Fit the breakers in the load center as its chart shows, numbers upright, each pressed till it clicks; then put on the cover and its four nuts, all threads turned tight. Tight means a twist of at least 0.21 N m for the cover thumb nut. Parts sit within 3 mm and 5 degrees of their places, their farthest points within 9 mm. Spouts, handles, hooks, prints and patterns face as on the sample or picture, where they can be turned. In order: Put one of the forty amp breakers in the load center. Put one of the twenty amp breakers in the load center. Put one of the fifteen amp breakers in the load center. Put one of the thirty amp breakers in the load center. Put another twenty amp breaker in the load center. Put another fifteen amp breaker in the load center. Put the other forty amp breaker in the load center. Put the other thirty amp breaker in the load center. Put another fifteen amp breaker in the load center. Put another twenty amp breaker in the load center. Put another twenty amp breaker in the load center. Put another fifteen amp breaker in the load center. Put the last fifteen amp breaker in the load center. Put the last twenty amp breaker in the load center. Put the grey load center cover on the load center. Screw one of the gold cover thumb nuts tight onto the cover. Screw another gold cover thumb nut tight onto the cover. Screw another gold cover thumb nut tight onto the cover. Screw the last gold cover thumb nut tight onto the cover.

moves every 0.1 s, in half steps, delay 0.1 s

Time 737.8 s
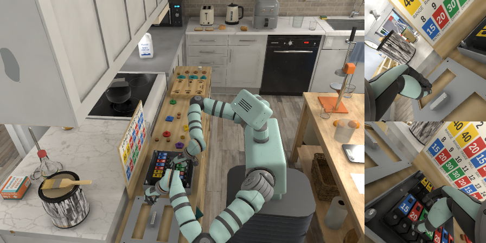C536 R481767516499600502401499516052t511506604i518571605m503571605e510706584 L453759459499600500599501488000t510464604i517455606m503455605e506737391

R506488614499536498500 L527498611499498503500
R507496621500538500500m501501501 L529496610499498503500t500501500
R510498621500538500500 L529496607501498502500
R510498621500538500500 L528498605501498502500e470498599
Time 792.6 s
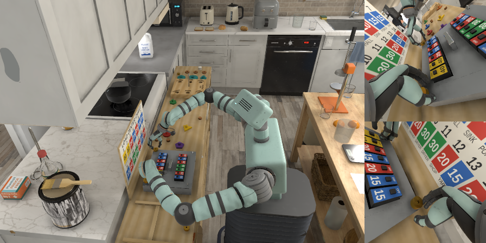C536 R443772566499600500405499470026t513519604i520557605m505558605e527713610 L441772505500600500530500405026t512480604i520442605m505443604e490735424

R506496468i500502501 L472496494t497498500m500497501
R500496467t504505500i500503501 L472498496t492495500
R489498467t506507500 L471500506t491491499m500498501
R487498475t506510500i500502500 L475500509t491487498
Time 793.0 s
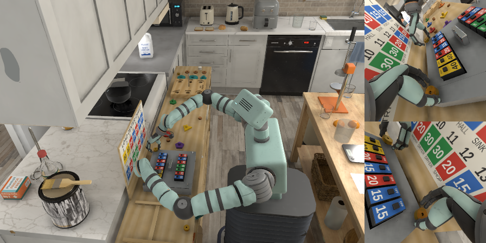C536 R443772560499600500405499469033t509512605i520557605m505559605e525713607 L435772505500600500530500405037t518490605i520440605m505442605e489735429

R525498494t503512499 L492498476t495485498
R561496511t501511499 L513496442t498489498
R544494522t499503499e528488525 L530494462t502499500
R505494527t498498500 L538492500t503503501
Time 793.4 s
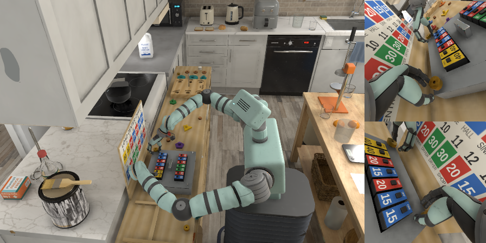C536 R447773559499600500405500470024t515522604i520559605m505559605e527712610 L432773499500600500530500405024t509477603i520440605m505441605e489735425

R490496540 L543496516t503505501i500505499
R497498547t498497500m499494498 L547498511t502503501i501509499
R511496543m499494498 L547498496i500510499m501504499
R516496530i499493499m500498499 L536496489i500505500m501509498
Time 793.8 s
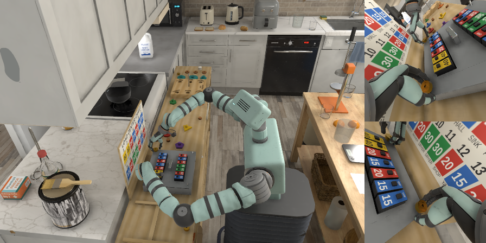C536 R446773566499600500405499469029t513520604i521565606m505560605e530711612 L440773500499600500531501405031t512480604i520439605m505433607e490736420

R485496495i499490499m500501500 L501496513i499500500m500511498
R453496463i499490499 L468498544m500510498
R466498458 L460500530i500498500
R498500466i500499500 L466500502m500499500
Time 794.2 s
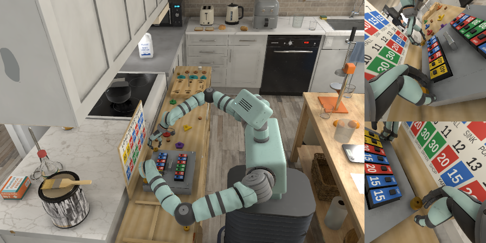C536 R443772566499600500405499469026t513520604i520558605m505559605e527712610 L441772504500600500530500405026t512480605i520442605m506442605e490736424

R506496468i500502500 L473496495
R499496468t505505500i501503500 L473498498t492495499m500497501
R490498469t507507500 L472498508t490491498
R488498474t507511500 L475498509t490486498
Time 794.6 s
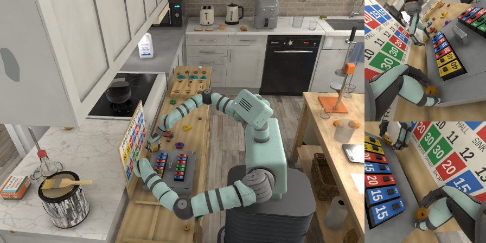C536 R443773560499600500405500469034t509512605i520558605m505560605e525712607 L435773505500600500530500405037t519491605i520441605m506442605e489735429

R525498494t504513499 L494500475t495485498
R561496511t501511499i500501501 L515498441t500491499
R544492522t498502500 L530492462t503500500
R506492525t497497500 L535492499t504503501
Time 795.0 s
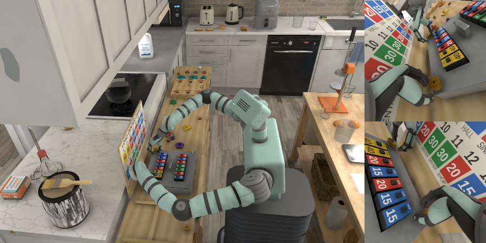C536 R447773559499600500405500470024t516523604i520559605m505560605e527711610 L432773499500600500530500405024t509477604i520441605m506441606e489735425

R493496519m499495499 L524496511t503504501
R499498510m499493499 Li501509499
Rm499492499 L508496502i500510499
Li500510499
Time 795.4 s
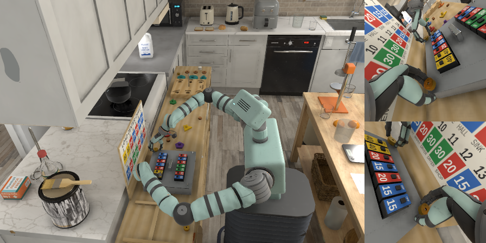C536 R447773562499600500405499469029t513520604i520560606m506564606e529711611 L436773500499600500531500405030t512480604i520435606m506441606e490736422

Ri499499499m499491498 Li500511498m500500499
Rm500490497
Rm500489497 Li499512498m499501499
Ri500498500 Li498512498
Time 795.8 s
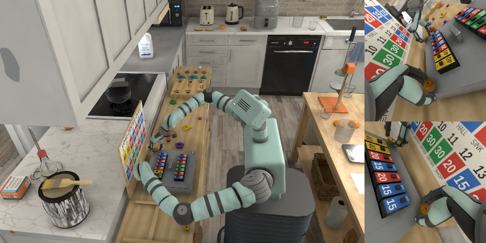C536 R447773562499600500405499469029t513520604i520560605m505564606e529711611 L436773500500600500531500405030t513481605i521436606m506439605e490736422

R506496501m499488497 Li498513498m500502500
R503496517e499498498 L521496499i498513497
R501496535m499487496 L538496500i498514497
R510496539i499496499 L544496491
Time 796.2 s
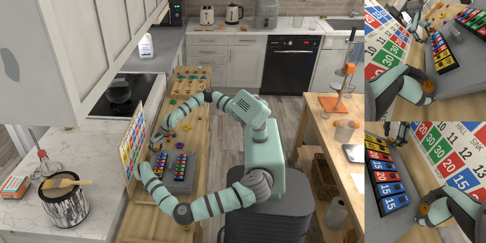C536 R446773563499600500405499469029t513520604i521562606m505562606e529711611 L437773501500600500531501405030t513481605i520438606m505438606e490736422

R520496532i499492499m500495498 L537498484m500508498
R492496503i499489498m500505502 L508498509i501497501m500512497
R456496468i499488498m500508503 L473498543i501492502m499511497
R461498456 L460500534i501491502m500507498
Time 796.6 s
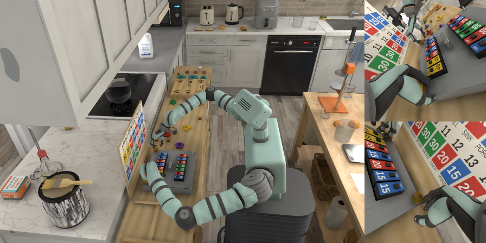C536 R446773569499600500405499470023t513520604i520560605m505552603e531711613 L443772501499600500530500405024t513481605i519450603m506439605e491736419

R491500463i500498500 L465500505m500500501
R506496468i501503501m500502500 L472496494m500497501
R500496467i501505501 L473496498t494495499m500496501
R490496469t506506500 L474498507t492491499
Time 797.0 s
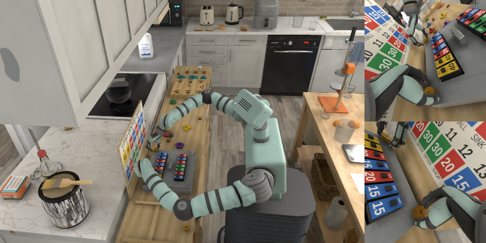C536 R442773563500600500405500469028t509515604i519555604m505558605e525712608 L437773505500600500530500405031t519486605i520441605m505444604e489735427

R485496472t506510499 L475498513t492487498
R516498488t504513499 L489498483t495485498
R559498508t501512498 L509496443t499487498
R551494520t499505499 L528494454t502497500
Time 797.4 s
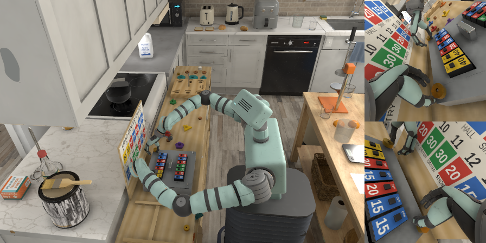C536 R442773557500600500405500470028t515519604i520559605m505559605e524712606 L431773504500600500530500405027t509480604i520441605m505441605e489735430

R512492526t498499500 L537494495500500500500t503503501
R490496537t498496501m500496499e501498502 L542496514e501498490
R492496548m499493499 L548498512t502504501i501508499e503498482
R507496545m500493498 L548498498i500509499
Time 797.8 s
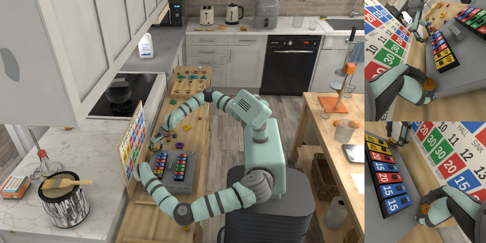C536 R446773562499600500405499469028t514522604i521561605m506564606e529710611 L437773500500600500531501405030t512479604i520434606m505438606e490735422

R519496533t499499500i498494499m500497499 L541496486
R494496502i498490499m500501500 L508496509i500501500m500510498
R456496468i499490499 L473496543i500499500m500511498
R460498459i500493499 L460500534i500498500
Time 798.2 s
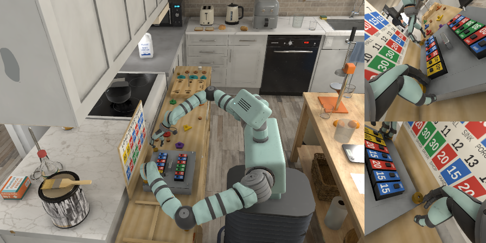C536 R446773569499600500405499470028t513519604i519562605m505558605e531710613 L443772501500600500530500405028t513481605i520442605m506438606e491735419

R489498464i500497500 L465500505m500500501
R506496468i501502500 L473496495m500497500
R503496467t505504500i501503501 L473498495t493495499m500497500
R491498468t506507500 L472498504t491491499m500498500
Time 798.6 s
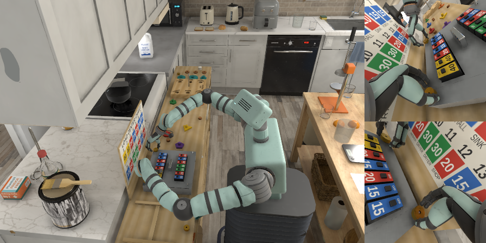C536 R442773563500600500405500469030t508515604i519556605m505560605e525711608 L437773505501600500530500405031t520486605i520441605m506443605e489735427

R483498473t507509499i500502500 L474498512t491488498
R514498489t504512499 L490498485t494485498
R559498508t501512499 L510498444t498487498
R551494520t499505499 L526494455t502497500
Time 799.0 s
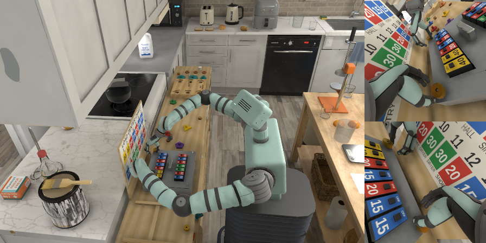C536 R442773557500600500405500470028t515519604i520559605m505560605e524711606 L431773504501600500530500405027t509481604i520441605m506441605e488734430

R512492526t498499500 L537492495t503503501
R490496537t498496500m500496499 L542496514t503505501
R494498546m499493499 L548496512i501508499
R509498544 L547498499t501502500i501510499
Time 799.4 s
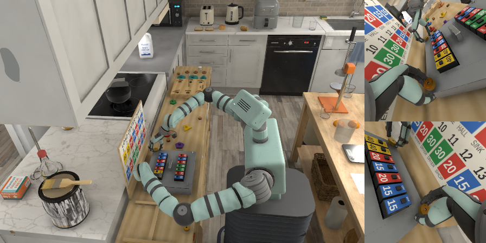C536 R447773561499600500405499469027t514523604i520560605m506565606e529710611 L436773499500600500531500405029t511478604i519433606m505440605e490735422

R519496533i499494500 L541496486m500508498
R492496503i499490500m500501500e485502488 L510496508i500501500m500511498
R456496468i499489499m500501500e450510458 L473498543i500498500m499511497
R460498459i500493499e457508461 L460498537
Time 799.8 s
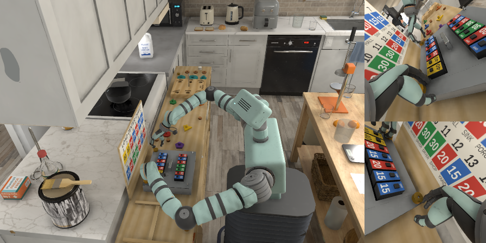C536 R446772569499600500405499470028t513520604i520562606m505558605e531710613 L444773501500600500530500405027t512481604i520443605m506439606e491736419

R489500464i500497499 L465500505m500499500
R506498468i500502500 L472496494m500497501
R503496467i500503500 L473496498t493495499
R491496468t505507500 L472498508t492491499
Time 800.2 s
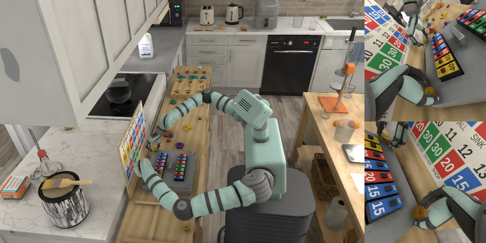C536 R442773562499600500405500469030t509514604i520556605m505559605e525711608 L436773505500600500530500405034t519488605i520441605m505442604e489735427

R483498473t506509500i500502500 L475500513t492487499
R514498489t504512500 L492500484t496485498
R559496508t501513499 L509496443t500487498
R551494520t499507499 L525494453t502497500
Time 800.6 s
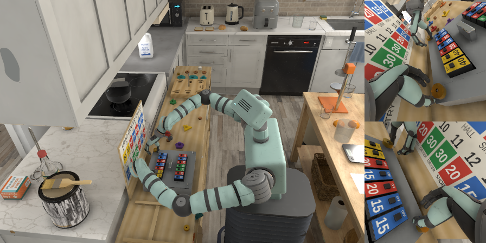C536 R442773557500600500405500470028t515518605i520559605m505559605e524711606 L431773504501600500530500405027t509480604i520441605m505441605e488735430

R512494526t498499500 L536492494t503503501
R490496537t498496500 L542496514t503505501i500503500
R492498548m499494498 L549498514i501508499
R507498545t499497500m499493498 L550498501i501511499m501501500
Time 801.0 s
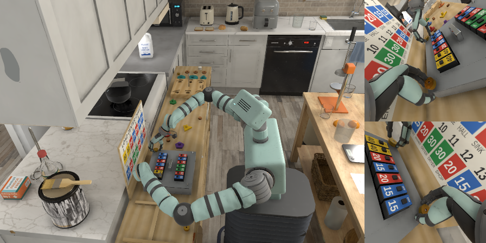C536 R446773562499600500405500469027t514522604i520561605m506564606e529710611 L436773499499600500531501405030t512479604i519432606m504440605e490736422

R521494537i499495500m500497499 L545496488i500509499
R496494505i499490499m500500501 L515496509i500503500m501513498
R456496468i500490499m500501501 L476498541i500499500m500513497
R459498457i500493499 L460500534i500497500m500509498
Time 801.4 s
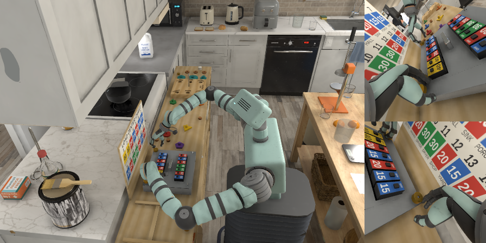C536 R447772569499600500405499470028t513519604i519562606m505558605e531710613 L443772501499600500530500405027t513480604i520444605m506437606e491736419

R489500464m500501500e476496477 L464502506m500501500
R507496477i500502500 L482496495m500497501
Rt504504500 L494496494t492497500
Rt505505500i500503501 Lt490496500
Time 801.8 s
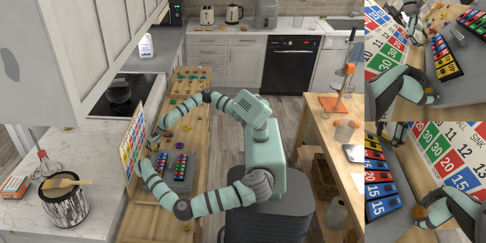C536 R442773563500600500405500469029t508516604i520556605m505559605e526710608 L437773505501600500530500405029t521484605i520441605m505443605e489735427

Rt506505500 Lt489496499
Rt507506500i500501500 L496500493t487497499i500498500m500497500
Rt508507500 L496498486t485498498i500497500m500496500
L495498477t484499498
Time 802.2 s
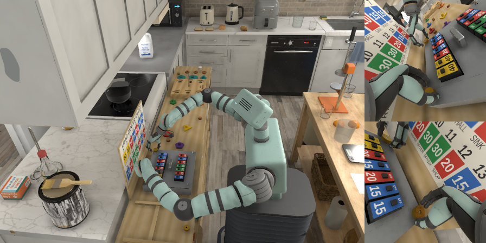C536 R443773563499600500405499469031t509516605i520559606m505560605e526710608 L437773505500600500531500405030t521483605i520440605m505441605e489736427

Rt508508499 L494498480t483499498
Rt508509499 Lt490499498
Rt509510498 L502496496t503501501
Rt510512498 L503496498500498500500t508502501
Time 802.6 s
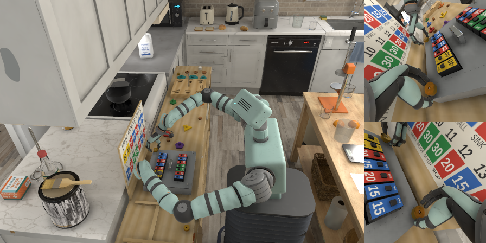C536 R442773563500600501405500469032t510515605i520559605m505560605e526710608 L436773502500600500530500405032t504482603i520438605m505437605e489736425

Rt510512498 L502496496500484500500
Rt510512498 L502498496500464500500t505501501
Rt509513498 L503500493500444500500
Rt510513498 L503498493501430502500
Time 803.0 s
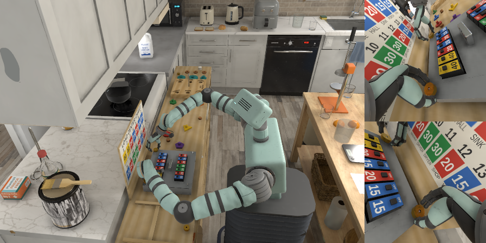C536 R442773563500600501405500469031t511516605i520559605m505560605e526710608 L436773502500600499549499413034t512484604i520438605m505437605e490735423

Rt510514497 L501496494501422502500
Rt510514497 L502496496502422499500
Rt510515497 L503496498502432499500
L502498496500446500500
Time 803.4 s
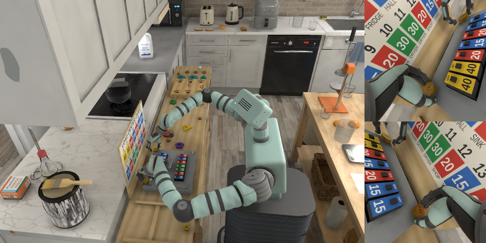C536 R443773563500600501405500469030t512517605i520559605m505560605e526710608 L437773502500600500588500453034t513484605i520438605m505437605e489731422

Rt510515497 L500498496500466500500
L502498496
Rt511516497
Rt511516496
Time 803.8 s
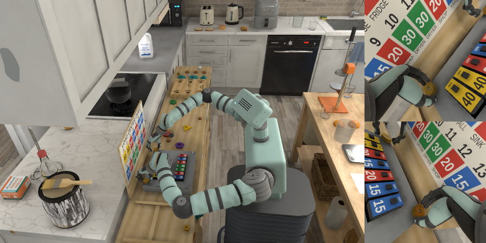C536 R443773563500600501405500469030t512517605i520559605m505560605e526710608 L437773502500600500596500472034t513484605i520438605m505437605e488730425

Rt511517496
hold
Rt511517496
Rt511518496 L501498494
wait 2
R509496487t508513497i500499500m500498499 L500498496t500498500m500502500
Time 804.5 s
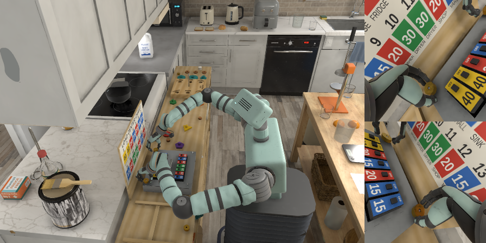C536 R443773563500600501405500469029t512518605i520559605m505560605e526710608 L437773502500600500596500472034t513484605i520438605m505437605e488730425

R516498488t503505499i500496500m500495499 L500500496t500494500i500504500m500505500
R511498488t501500500m500495500
Ri500496500m500496500 Lt500495500m500505500
Rt499499500i500496500m500501500 Lt500500499i500504500m500505500
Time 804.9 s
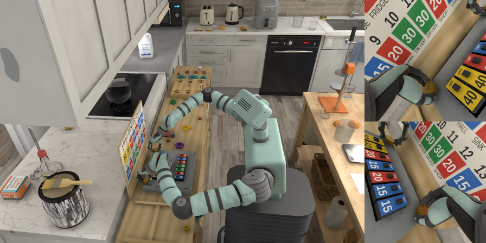C536 R445773562499600500405500469023t514520604i520556605m505556605e527710609 L436773501500600500596500472026t513480605i520441605m505442605e488731425

R504496500500504500500i500496500 Lt500501500m500505500
R503496501500520500500i500496500 Li500499500m500505500
R502496499500540500500t500506499i500498499m500496499 L503496498500504500500m500505500
R502496499500560500500t501516496i499493497m500491497 L503496498500520500500t500499500i499500500m500501500
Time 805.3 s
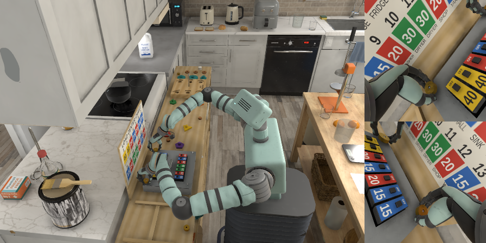C536 R445773562500600500402500480023t513520604i520554606m505558605e527709609 L436773501500600500596500472024t513481605i520442605m505447605e488730425

R502498499500574500500t502525492i498489496m499487495 L502496499500540500500t501489498i499505499m500504498
R500496500500580500500t503521493 L503498501500560500500t502481495i499510498m500508496
R499496503501578502500t505524491i498489496m499486494 L501496502501572502500t501485496i499508498m500507497
R500496504501566502500t506527489i498488495m499484493 L502496503502578499500t501485495i499511497m500507496
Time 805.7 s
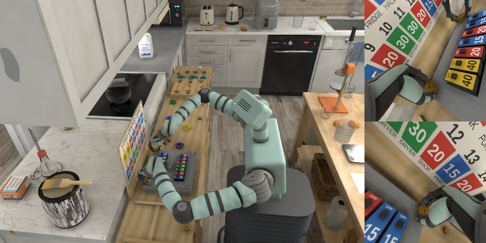C536 R444773561500600500404500528019t510523604i520552605m505557605e521707603 L436773501500600499584499446019t513477604i520442605m505449605e489732422

R503494505501552502500t508530487m499482492 L506496506502578499500t501483494i499513497m499507497
R503494505500530500500t510530487 L507496507501568502500t501481493i499516496m499507497
Ri497490496 L510494508501552502500t499478491i499518495m500507497
L509494506500528500500t499475489i499520494
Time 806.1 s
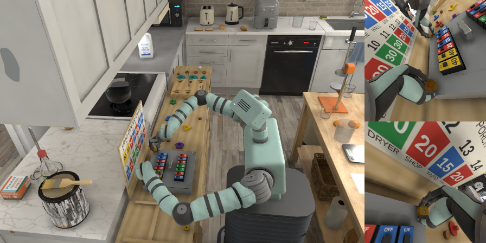C536 R444773561500600501421500561018t508523604i521550604m505557605e516705596 L435773501500600500538501408015t516474604i519441605m504453603e490734422

L510494505499510498500t499474488i498521493m500507496
Rt512531486 Lt499472487i498523492m500509496
L511494507500502500500
hold
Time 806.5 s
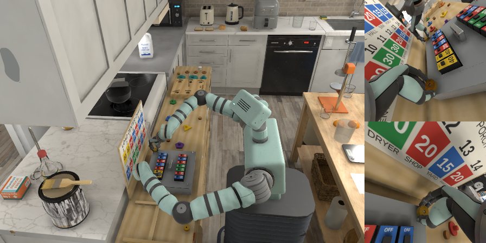C536 R444773561500600501421500561018t508523604i520550604m505557605e516705596 L435773501500600501531501405014t516474604i520441606m505454604e489734424

Rt510524491i498492497m500486494 Lt498478492i497517495m499507497
R506494506498502501500t503508498i499497499m500495498 Lt499492498i498506499m499502499
Rt500499500i500501500m500501500 L512494504t500500499i499499500m500499500
Rt500499500i500501500m499501500 Lt501501500i500498500m501498500
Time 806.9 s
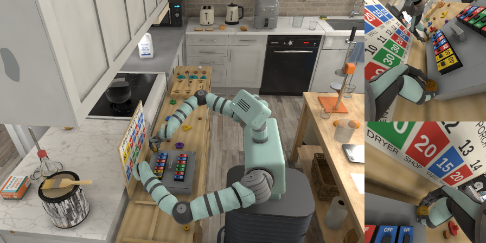C536 R444773561500600501421500561019t508522604i520551604m505557605e516705596 L435773501500600501531501405015t515475604i520441606m504454604e489735424

Rt500499500i500502500m499502500 Lt500501500i500498500m501497500
Rt500499500i500502500m500502500 Lt500502500i500498500m501497500
R506496501500496500500t501495500i500506500m500505500 L510494505499496498500t499505500i500495500m501491501
R506496501500476500500t503494500i499509500e506502510 L510494505499478498500t498507500i500494499m501483501
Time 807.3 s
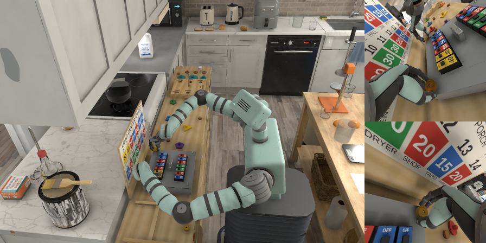C536 R444773562500600501421499562025t508519604i521554605m505560605e517705596 L435773501500600501531501405020t516477604i520438606m505452604e490735424

R506498501498452501500t504496500i499509500m500502500 L510494505500454500500i500497499m501481501
R506498501497430499500t503499501i500505501 L509496504498430501500i500501500m501483501
R506498501499418498500m501499500 L504498500500416500500t499502500i500503500m500497500
R503498501500424500500t501501500i500499500 L502498499500424500500i500503500m500503500
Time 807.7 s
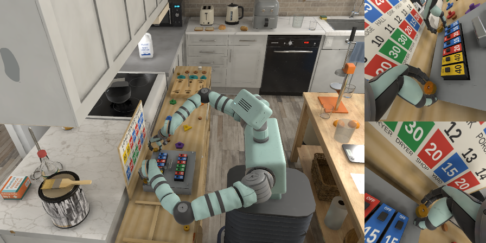C536 R445773562500600500403500525036t511515604i520563605m505563605e521706602 L437773502500600500567500426038t514483604i520435605m506432605e490732421

R500498500498440501500t501501500i500499500 L501498497500442500500m500505500
R500496500498466501500 L501496497500468500500
L503496498500488500500t499500500
L503496498
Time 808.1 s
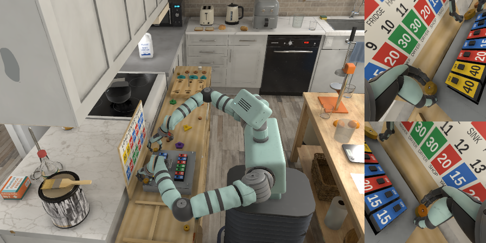C536 R444773562500600500401500488034t512516605i520563605m506563605e526709608 L436773501500600500589500454035t514484604i520437605m506437605e489729422

hold
hold
hold
L504496502
hold
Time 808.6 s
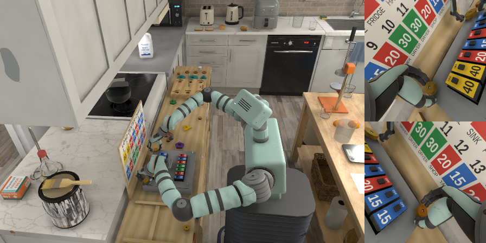C536 R445773562500600500401500488034t512516605i520563605m506563605e526709608 L436773501500600500589500455035t513484604i520437605m506437605e489729422

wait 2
Rt501505500i500495500m500495500 Lt500496500i500505500m500504500
R503498498
Rt500505500i500494500m500495500 L503498501i500505500m500504500
Rt500505500i500494500m500495500 Lt500497500i500505500m500504500
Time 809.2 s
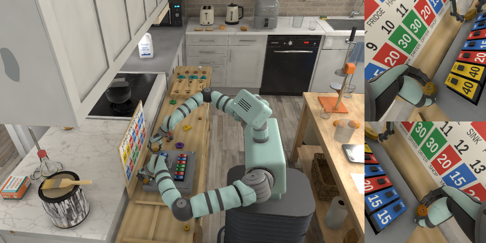C536 R445773562500600500401500488027t513519605i520559606m506559605e526709608 L437773502500600500589500454029t513482604i520440605m506440605e489729423

Rt500499500i500494500m499500500 Lt500497500i500505500m500504500
Rt500505499i499497499m500497499 Li499500500m500504500
Rt502518494i498492497m499491496 Lt500502500m500504500
Rt503525491i498489496m500488495 Lm500504500
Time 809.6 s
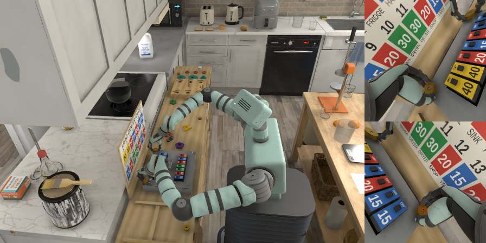C536 R445773562500600500401500488023t513520605i520555606m505558605e526709608 L437773502500600500589500455024t513480604i520443606m506444605e489729423

Lt501489497i499508498m500504498
Rt502523492i499488496m500489496 Lt502478494i499512497m499509496
Lt502474491i499514496m499511495
Rm499488496 L503496498t502478493i499512497m499509496
Rt503524492i498488496 Li498513496m500510496
Lt502477492i498514496
